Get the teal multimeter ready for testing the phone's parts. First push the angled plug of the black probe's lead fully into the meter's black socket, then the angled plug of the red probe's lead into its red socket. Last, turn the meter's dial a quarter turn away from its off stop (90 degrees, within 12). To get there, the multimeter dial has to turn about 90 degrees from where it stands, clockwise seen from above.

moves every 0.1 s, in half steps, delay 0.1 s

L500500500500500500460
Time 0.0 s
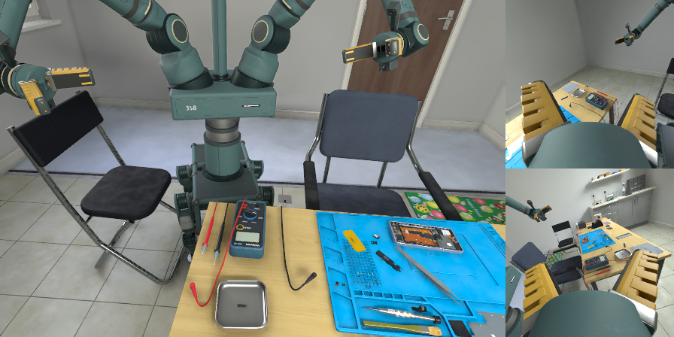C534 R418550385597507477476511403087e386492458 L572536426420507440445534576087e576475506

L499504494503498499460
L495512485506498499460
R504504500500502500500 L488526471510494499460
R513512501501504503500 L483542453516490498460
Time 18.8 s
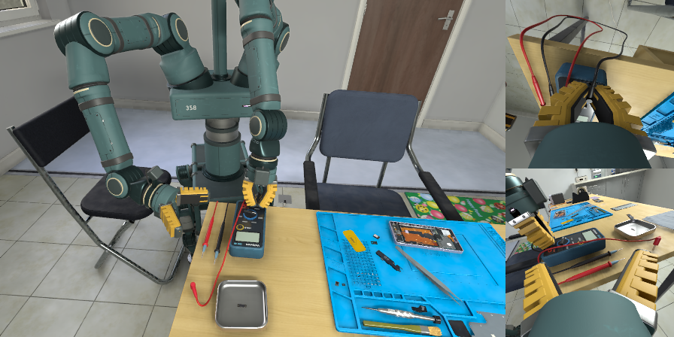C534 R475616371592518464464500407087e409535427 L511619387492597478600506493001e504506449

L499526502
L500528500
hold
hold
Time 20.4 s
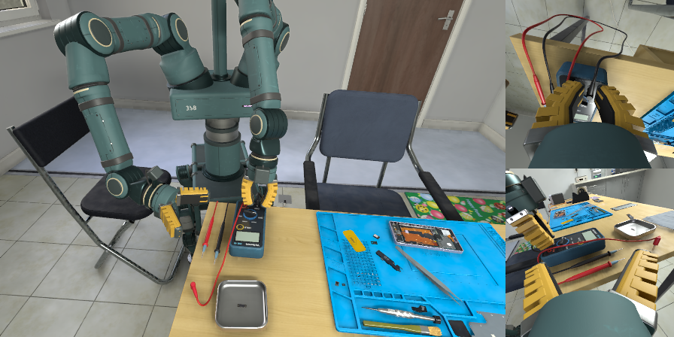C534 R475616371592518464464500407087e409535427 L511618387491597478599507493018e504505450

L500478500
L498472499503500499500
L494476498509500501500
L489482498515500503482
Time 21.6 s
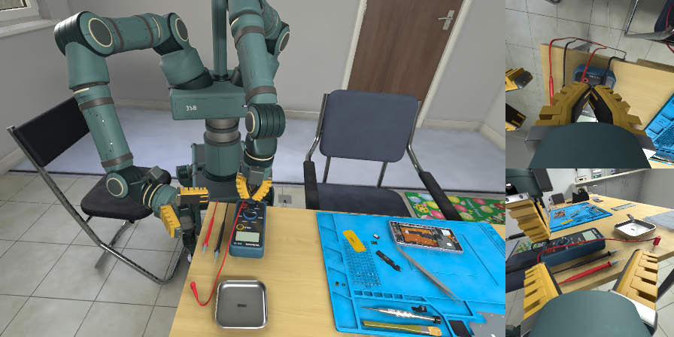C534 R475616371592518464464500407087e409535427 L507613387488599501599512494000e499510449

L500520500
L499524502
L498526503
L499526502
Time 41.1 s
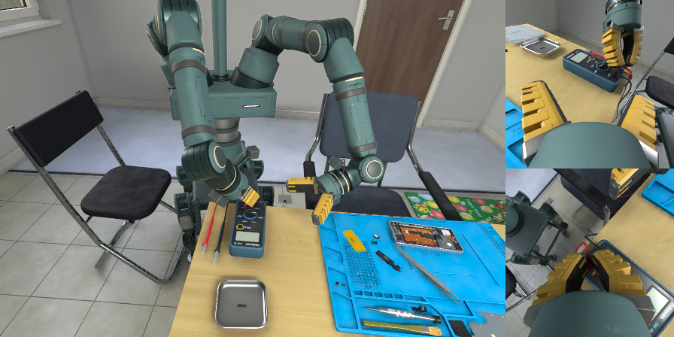C534 R504616388545578543570500428008e463524430 L536615381412531464462500593087e554534445

hold
hold
hold
hold
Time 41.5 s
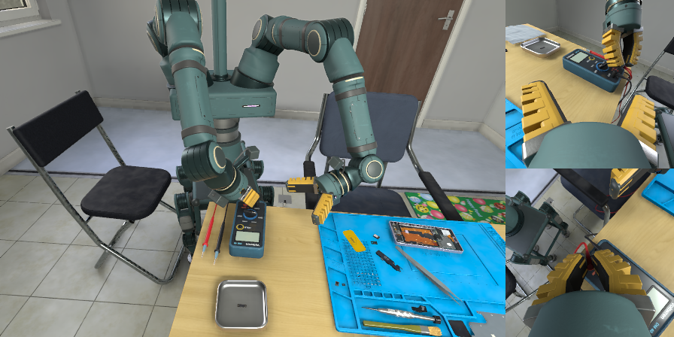C534 R504616388545578543570500428008e463525430 L536615381412531464462500593087e554534445

hold
hold
hold
hold
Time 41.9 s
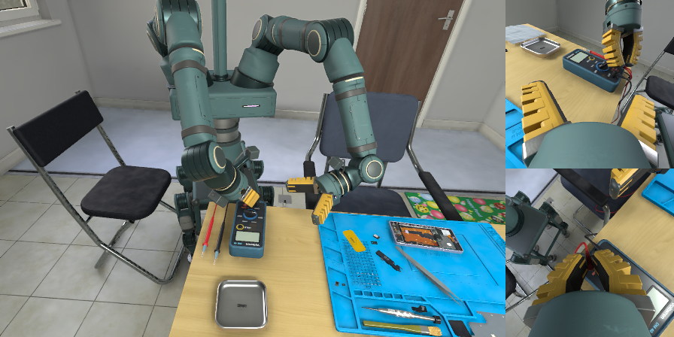C534 R504616388545578543570500428008e463525430 L536615381412531464462500593087e554534445

R500502500
R500506500
R500510500
R498510499
hold
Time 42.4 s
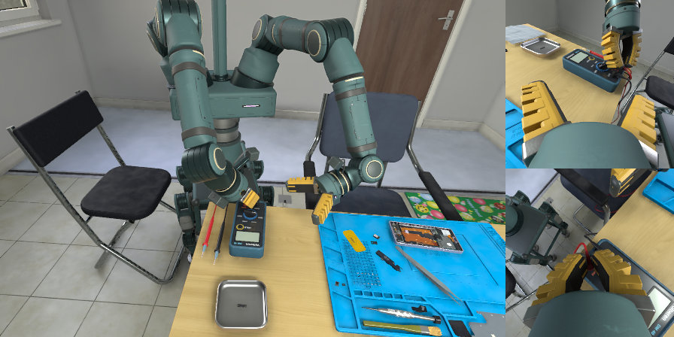C534 R504617388545578543570500429008e463525430 L536615381412531464462500593087e554534445

R500504500
hold
hold
R500500500500500500505
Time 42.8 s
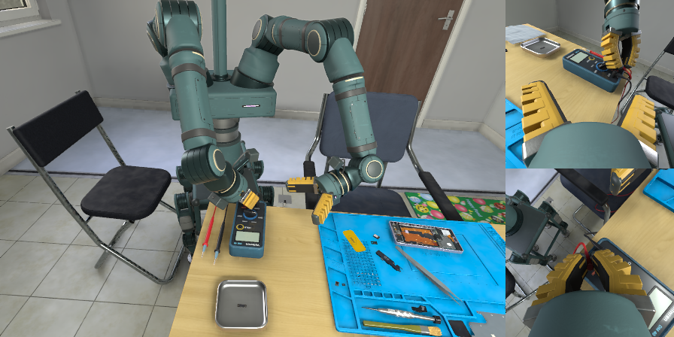C534 R504617388545578543570500428008e463526430 L536615381412531464462500593087e554534445

hold
hold
R500498500
R500492500
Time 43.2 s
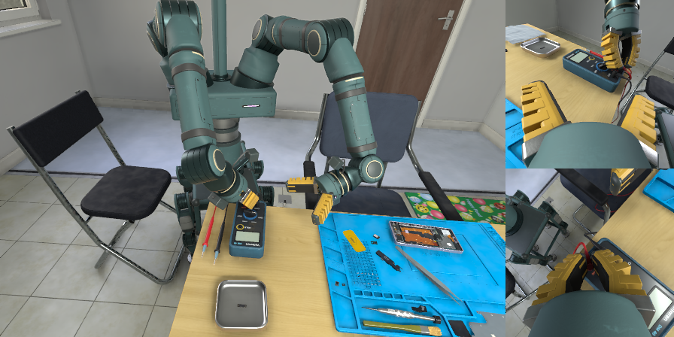C534 R504617388545578543570500428013e463526430 L536615381412531464462500593087e554534445

R500484500
R500478500499500502500
R500474500497500505500
R499478502492500512500
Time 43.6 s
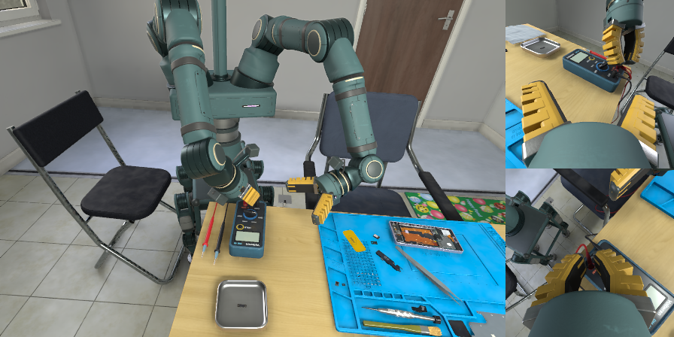C534 R504613388544579543570500428014e463523430 L536615381412531464462500593087e554534445

R498488503488498518500
R495498504485498524500
R495502504483498527500
R494502506482498529500
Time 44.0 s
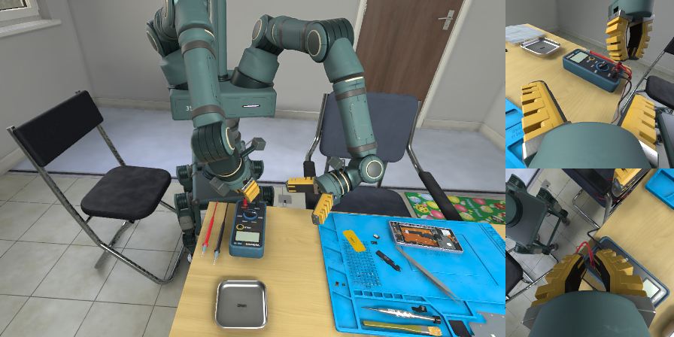C534 R503611388531588535570503429014e467517434 L536615381412531464462500593087e554534445

R494502506482498529486
R493502503482498529500
R495502504482496529500
R494502506483498527500
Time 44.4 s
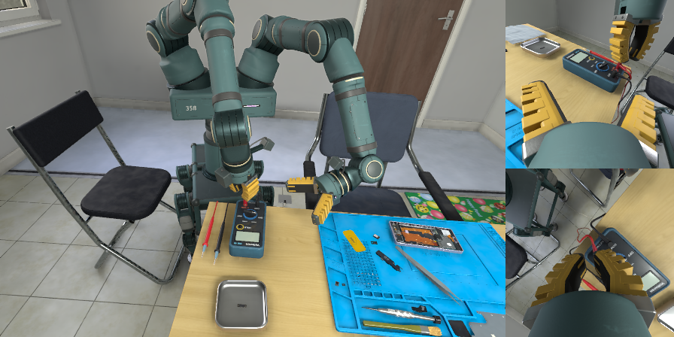C534 R501612389511597522570508429008e477512441 L536615381412531464462500593087e554534445

R495500504483498527500
R496500502486498522500
R496502502489498514500
R497506501
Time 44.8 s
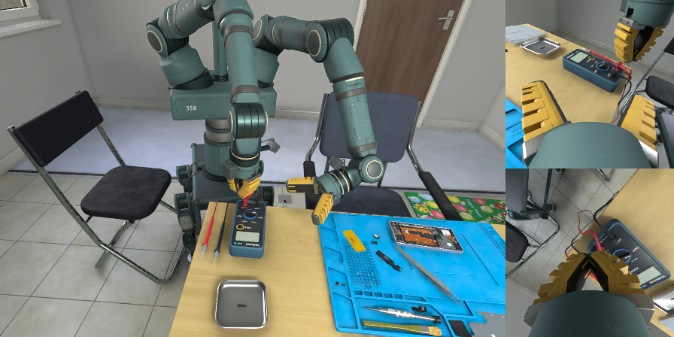C534 R500612390494599510570512429000e486510448 L536615381412531464462500593087e554534445

R500508500499500502500
R500512500
R500518500
R499520502
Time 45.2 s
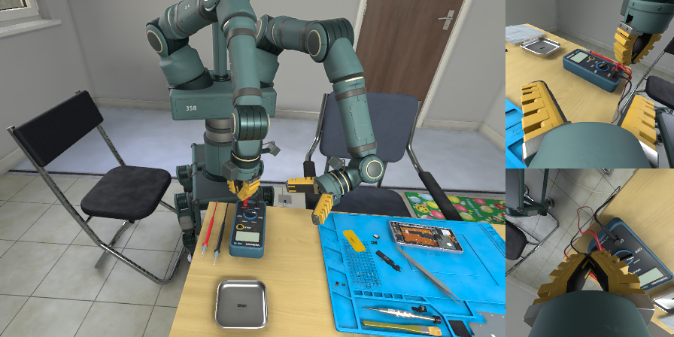C534 R500614390492599509570512429000e488511449 L536615381412531464462500593087e554534445

R498524503
R498526503
R497522501
R497522501
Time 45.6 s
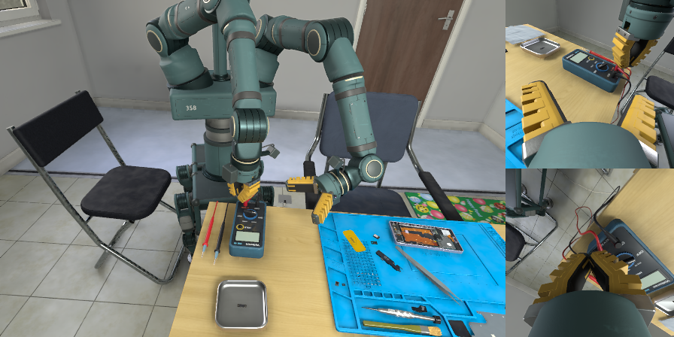C534 R500616390493599508570511429000e488512449 L536615382412531464462500593087e554534445

hold
hold
hold
R499504502
R500486500e509496508
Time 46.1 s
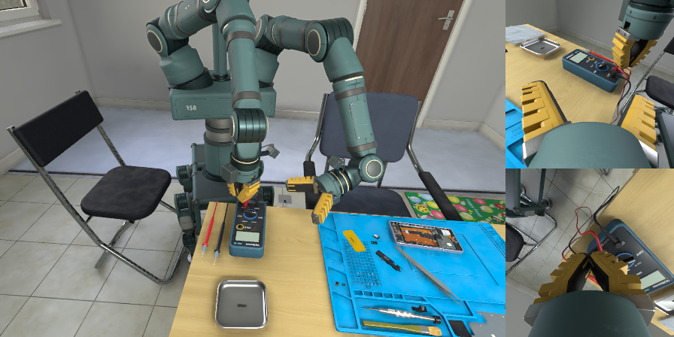C534 R500616390493599507570510429000e488512449 L536615382412531464462500593087e554534445

R498470499e507488512
R500462500e499480509
R500474500e497486505
Re499496502
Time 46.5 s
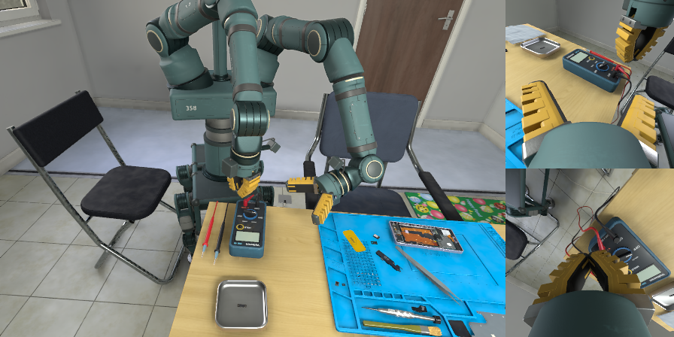C534 R500610390492599508570512429000e489509451 L536615381412531464462500593087e554534445

hold
hold
L500494500
L502488501
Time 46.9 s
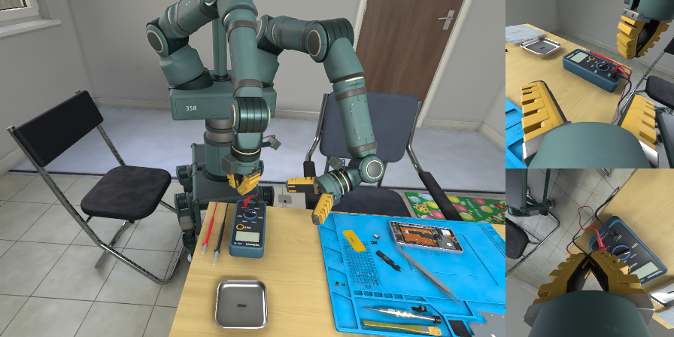C534 R500609390492599509570512429000e489509451 L536615381412531464462500593087e554534445

L505476508
R500500500500500500530 L510468518
R500500500500496500500 L519462534
R501500498500490500500 L528462549
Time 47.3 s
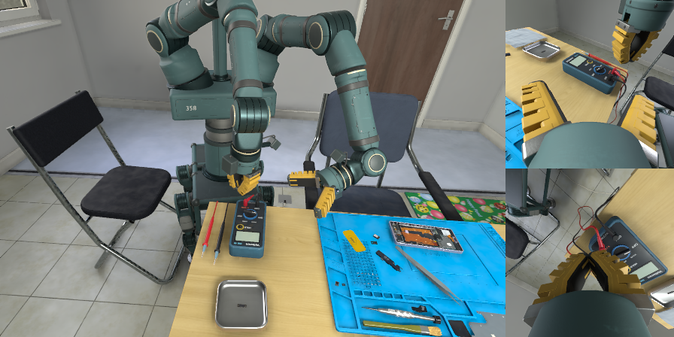C534 R500609390492599509570512429000e489509451 L537610383412531464462500593087e555528446

R502500497500482500500 L537462564
R503500495501476498500 L543464573e520446527
R504500493499470497500 L545462577e521446530
R504500493499466497500 L543464573e523454531
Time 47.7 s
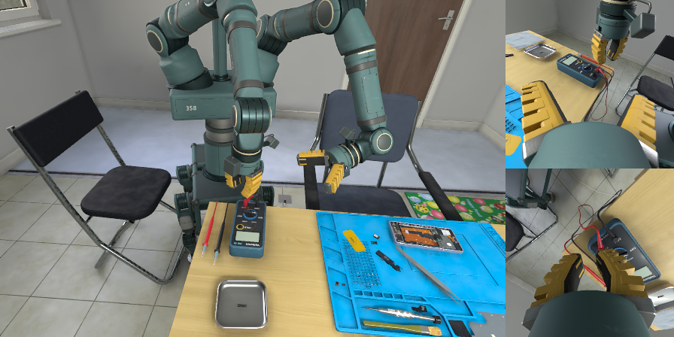C534 R501609390491599508578512439031e488509450 L545601397412531464462500592087e559516452

R504500493501464498500 L542466568e521460530
R505500492501466498500 L536472559
R504500491499466497500 L523480541
R503500492499466497500 L514488526
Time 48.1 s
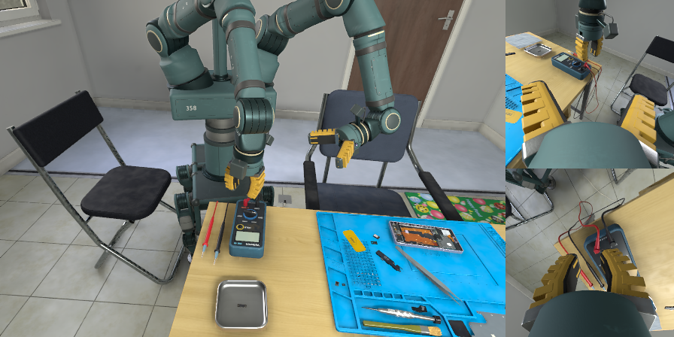C534 R502609388491599506592511461032e486509449 L553594412412531464462500592087e564507458

R504500493499466497500 L507496512
R503500492501466498500 L502500504
R503500492502464497500
R503502492502464497500
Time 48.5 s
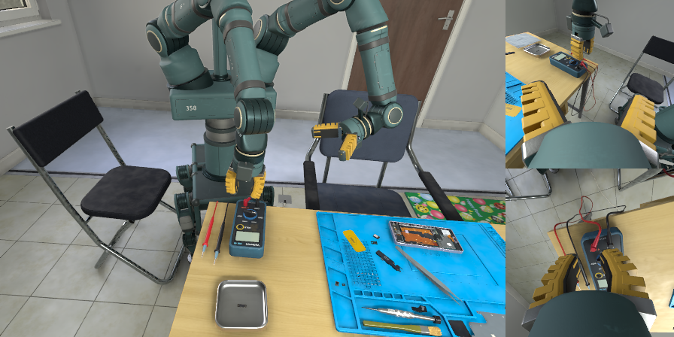C534 R503609386491600504599509487032e484509447 L555592415412531464462500593087e565505460

R504502493499466497500
R504500493499466497500
R504500493501466498500
R503500492501466498500
